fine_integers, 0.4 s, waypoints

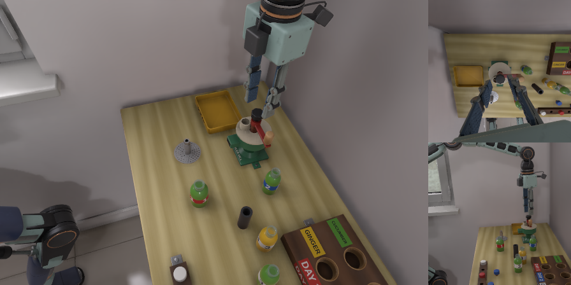R 689 -37 174, 0 -1 -100, 9 -100 1, 43. Camera 393 -346 571, 32 52 -79, 88 -48 4
68879,-3650,17424,31283,1355,-2,4314

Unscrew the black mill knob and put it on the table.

68902,-3742,14518,31288,1364,12,4315
